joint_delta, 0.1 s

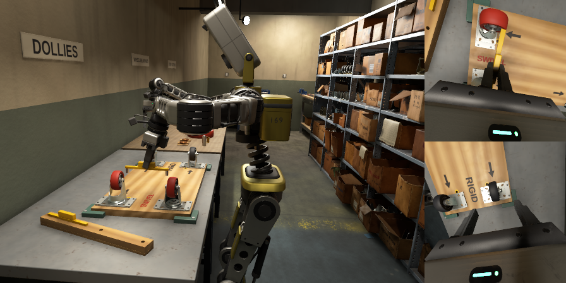R joints 67 47 -47 91 -91 104 -50, 480 -231 206, 0 31 -95, 100 -1 0, 80. L joints 94 66 -95 132 -105 81 64, 383 229 157, 29 -1 -96, -6 -100 -1, 11. Torso joints 463. Base. Camera 98 1209 470, 6 -97 -22, -100 -7 3

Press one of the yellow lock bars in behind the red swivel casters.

L434486468494413456548489 B500500500
